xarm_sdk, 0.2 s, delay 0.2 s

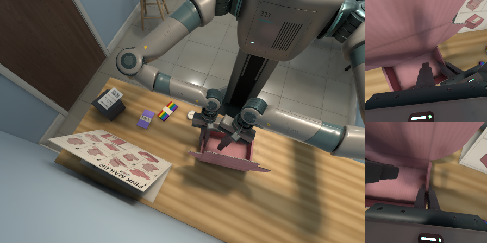R 538 -128 875, 43 4 -90, 13 -99 1, 8. L 546 -47 953, 30 -20 -93, -12 -98 17, 0. Base. Camera 794 -88 1753, -35 -18 -92, -37 93 -5
right.set_servo_cartesian([537.9, -127.9, 875.2, 179.2, -25.3, 7.9])
right.set_gripper_position(56)
left.set_servo_cartesian([546.5, -47.4, 953.0, 169.4, -18.6, -3.9])
left.set_gripper_position(0)
base.move(0.0, 0.0, 0.0)

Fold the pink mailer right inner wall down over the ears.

right.set_servo_cartesian([538.1, -130.3, 871.4, 177.8, -25.0, 8.3])
right.set_gripper_position(32)
left.set_servo_cartesian([577.0, -119.8, 935.5, 160.8, -17.0, -9.3])
base.move(0.0, 0.1, 0.0)
